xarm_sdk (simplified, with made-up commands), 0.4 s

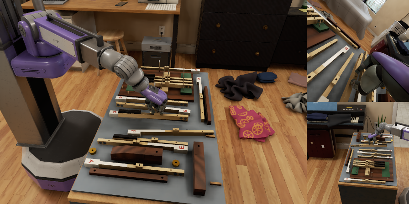R 632 -297 82, 0 0 -100, 100 0 0, 2, tips 15 31 122, 16 64 123, 7 31 72, -8 28 65, -17 31 57. Base. Camera 697 -987 663, -9 79 -61, 99 12 0
arm.set_servo_cartesian([632.1, -297.4, 81.5, -179.9, 0.3, 90.3])
arm.set_gripper_position(18)
arm.move_thumb(15.3, 30.6, 121.8)
arm.move_index(16.5, 63.8, 122.6)
arm.move_middle(6.7, 31.5, 71.9)
arm.move_ring(-7.9, 28.3, 65.2)
arm.move_little(-16.9, 31.1, 56.5)
base.move(0.0, 0.0, 0.0)

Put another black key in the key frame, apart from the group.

arm.set_servo_cartesian([640.0, -280.0, 138.3, -179.7, 0.3, 90.3])
arm.set_gripper_position(0)
arm.move_thumb(17.3, 50.3, 114.7)
arm.move_index(17.8, 47.6, 118.5)
arm.move_middle(6.7, 32.5, 70.1)
arm.move_ring(-7.9, 28.8, 63.8)
arm.move_little(-16.6, 31.3, 56.8)
base.move(0.0, 0.1, 0.0)
